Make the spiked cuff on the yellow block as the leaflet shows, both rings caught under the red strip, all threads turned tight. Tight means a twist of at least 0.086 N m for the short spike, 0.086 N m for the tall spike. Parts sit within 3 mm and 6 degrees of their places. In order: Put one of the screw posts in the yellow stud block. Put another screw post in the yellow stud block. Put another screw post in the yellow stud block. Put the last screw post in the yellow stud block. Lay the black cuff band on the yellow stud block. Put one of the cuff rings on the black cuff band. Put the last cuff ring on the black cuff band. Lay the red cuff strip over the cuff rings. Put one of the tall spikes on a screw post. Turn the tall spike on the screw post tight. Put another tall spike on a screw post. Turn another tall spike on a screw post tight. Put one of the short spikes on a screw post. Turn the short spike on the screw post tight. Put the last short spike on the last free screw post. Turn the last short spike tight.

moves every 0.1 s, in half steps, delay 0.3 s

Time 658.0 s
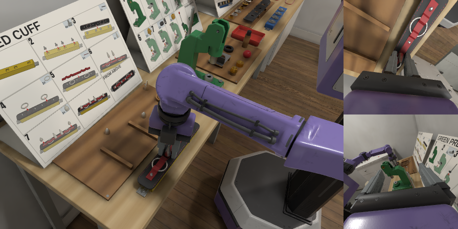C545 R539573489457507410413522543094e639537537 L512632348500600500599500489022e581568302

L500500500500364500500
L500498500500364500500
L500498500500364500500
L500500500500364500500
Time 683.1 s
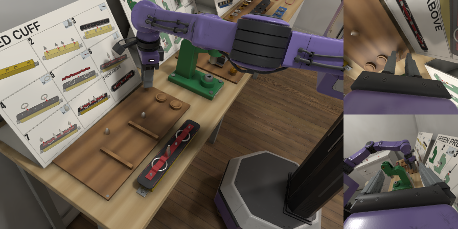C545 R539573489457507410413522543094e639537537 L494634417501600499474501596027e546556356

hold
hold
L500500500
hold
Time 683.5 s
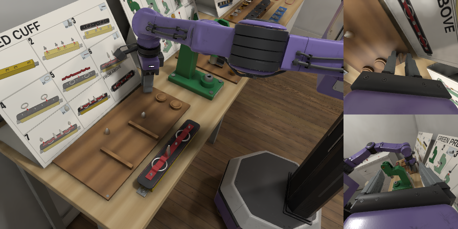C545 R539573489457507410413522543094e639537537 L494638417500600500474500596027e546558356

L500500500500500500473
hold
hold
hold
hold
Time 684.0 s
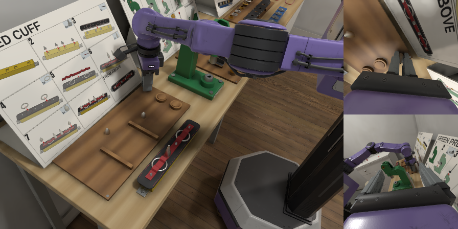C545 R539573489457507410413522543094e639537537 L494638417500600500474500596014e546558356

hold
L500476500
L500452498
L503424492
L508414479500494500500
L516422458500466498500
L525442438500434498500
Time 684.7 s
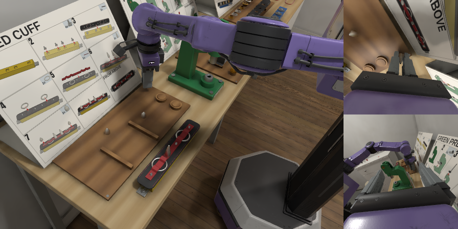C545 R538573489457507410413522543094e639537537 L494635417499600500474500596014e546556355

L533468415500406498500
L540486400500394498500
L545496390500390498500
L544500388500390498500
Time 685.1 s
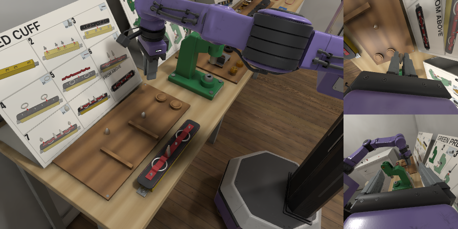C545 R539573489457507410413522543094e639537537 L497621409499600500451500587014e549550347

L544502386500388498500
L544502386500388498500
L546502386500388498500
L546502388500390498500
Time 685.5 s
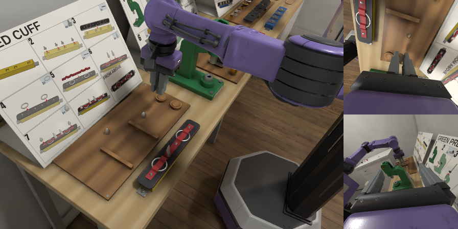C545 R539573489457507410412522543094e639537537 L505620390499600501408499539014e557550329

L545506392500390498500
L540510400498396498500
L530524425498422498500
L518538452498454498500
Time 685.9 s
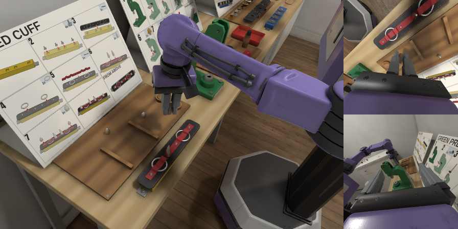C545 R539573489457507410412522543094e639537537 L512620370499600501404500473014e569557312

L508538477
L503528492
hold
hold
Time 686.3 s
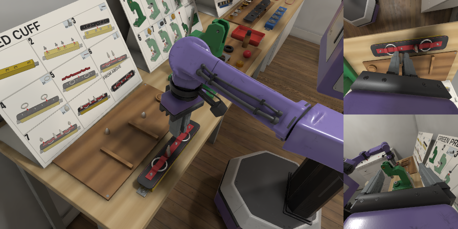C545 R539573489457507410412522543094e639537537 L517623359500600501423500436014e580566303

hold
L500506498500486500500
L500510498500472500500
L502514498500462500500
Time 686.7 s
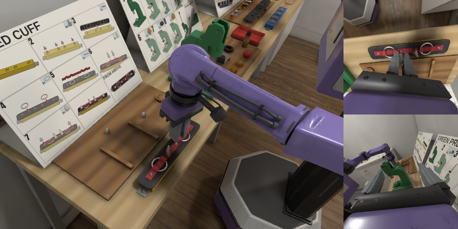C545 R539573489457507410413522543094e639537537 L517627358500600500425500434014e581567303

L502514500500462500500
L502512500500462500500
L500512500500466500500
L500510500500478500500
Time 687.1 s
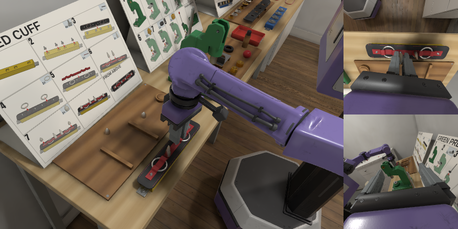C545 R539573489457507410413522543094e639537537 L518629357500600500437500423014e581567302

L500510500500490500500
L500508500
L500508500
hold
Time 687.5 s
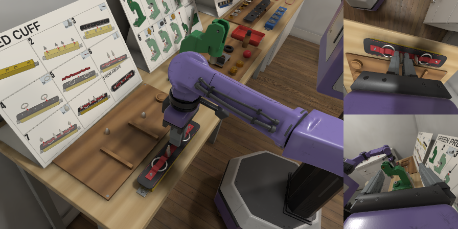C545 R539573489457507410413522543094e639537537 L518631357500600500451500413014e581567303

hold
hold
L500502500500546500500
L500502500500592500500
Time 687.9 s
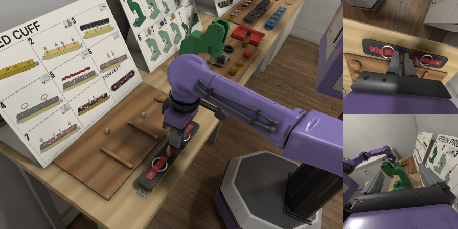C545 R539573489457507410413522543094e639537537 L518632357500600500452500412014e581567303

L500502500500626500500
L500502500500636500500
L500502500500638500500
L500502500500638500500
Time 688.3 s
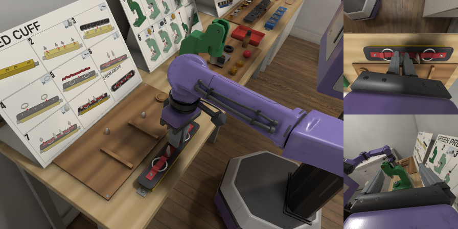C545 R539573489457507410413522543094e639537537 L518632357500600500426500433014e581567303

L500502500500638500500
L502500500500638500500
L502502500500638500500
L502502500500638500500
